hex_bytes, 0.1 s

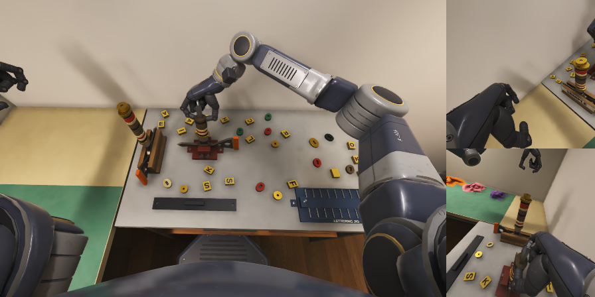R -69 464 365, -7 92 -38, -98 0 17, 18, tips 16 23 107, 17 69 108, 7 45 63, -10 43 56, -22 41 51. L -491 336 327, 9 100 -1, -19 0 -98, 26, tips 16 -19 107, 16 -75 108, 6 -44 74, -10 -40 66, -21 -39 59. Base. Head 1 60. Camera 1415, 0 87 50, 100 0 0

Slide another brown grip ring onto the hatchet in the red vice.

7EA8057F7800800800F698007CD81A7F384081A800800800800800800800800800800800800800800800BC4800800800800800800800800800800800800800800800800800800800800
